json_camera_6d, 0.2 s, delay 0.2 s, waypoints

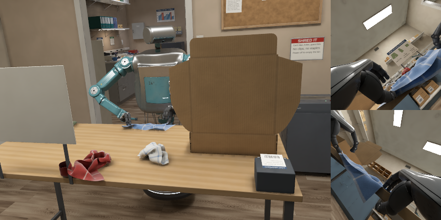R -227 103 1739, 23 72 -65, 7 -68 -73, 42, tips 15 18 124, 22 76 126, 4 75 125. L 6 62 1684, -34 74 -58, 29 67 68, 35, tips 15 -22 124, 21 -72 125, 4 -72 125. Base. Camera 536, -7 -96 -27
{"right": {"position": [-0.227, 0.103, 1.739], "rotation": [0.970, -0.125, 0.210, 0.069, -0.684, -0.727], "gripper": 0.042, "thumb": [0.015, 0.018, 0.124], "index": [0.022, 0.076, 0.126], "middle": [0.004, 0.075, 0.125]}, "left": {"position": [0.006, 0.062, 1.684], "rotation": [-0.894, -0.065, 0.444, 0.291, 0.670, 0.683], "gripper": 0.035, "thumb": [0.015, -0.022, 0.124], "index": [0.021, -0.072, 0.125], "middle": [0.004, -0.072, 0.125]}, "base": [0.000, 0.000, 0.000]}

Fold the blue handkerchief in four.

{"right": {"position": [-0.227, 0.103, 1.738], "rotation": [0.970, -0.123, 0.209, 0.070, -0.681, -0.729], "gripper": 0.042, "thumb": [0.015, 0.019, 0.124], "index": [0.021, 0.075, 0.126], "middle": [0.004, 0.074, 0.125]}, "left": {"position": [0.007, 0.063, 1.684], "rotation": [-0.894, -0.065, 0.444, 0.291, 0.670, 0.683], "gripper": 0.034, "thumb": [0.015, -0.022, 0.124], "index": [0.021, -0.071, 0.125], "middle": [0.004, -0.072, 0.125]}, "base": [0.000, 0.000, 0.000]}
